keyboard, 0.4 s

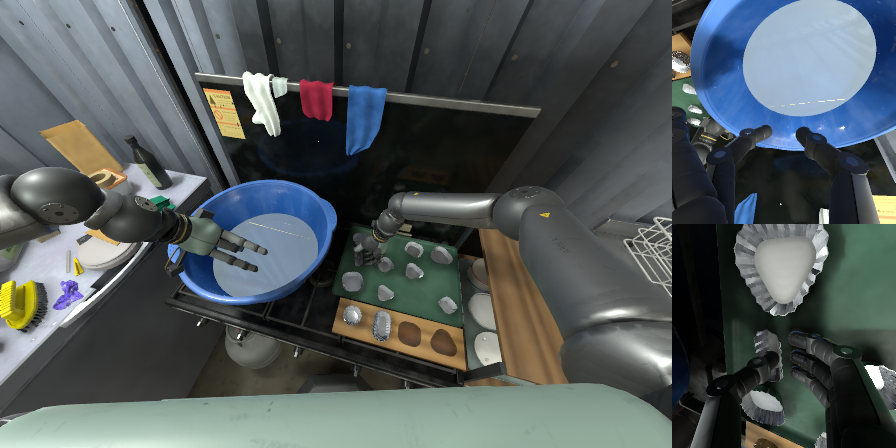R 107 754 455, -28 96 0, 96 28 0, 12, tips 0 -15 143, 23 14 146, 0 15 145, -23 14 146. L -266 473 334, 27 87 42, -84 -1 54, 27, tips 0 23 145, 23 -102 129, 0 -21 146, -23 -103 129. Base. Head -2 50. Camera 1478, 0 77 64, 100 0 0

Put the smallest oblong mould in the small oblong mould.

R> a1 f2 w1 j3 x12 thumb 0 12 -4 index 0 -6 -2 middle 0 -6 -2 ring 0 -7 -1
